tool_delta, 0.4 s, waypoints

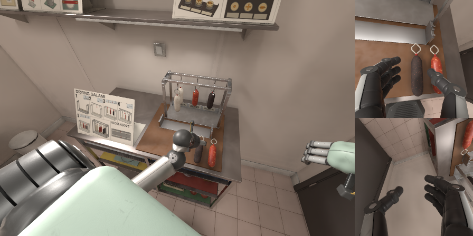R 451 390 191, 27 87 41, -84 1 55, 45, tips 0 -32 145, 23 31 146, 0 31 147, -23 31 146. L 97 618 414, 33 81 49, 92 -16 -35, 57, tips 0 38 145, 23 -36 147, 0 -37 147, -23 -37 147. Base. Camera 1587, 0 72 69, 100 0 0

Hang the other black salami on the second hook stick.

R500500500500500500501t500500500i500500500m500500500r500500500 L479521502497483498501t500500500i500500500m500500500r500500500 B500500500
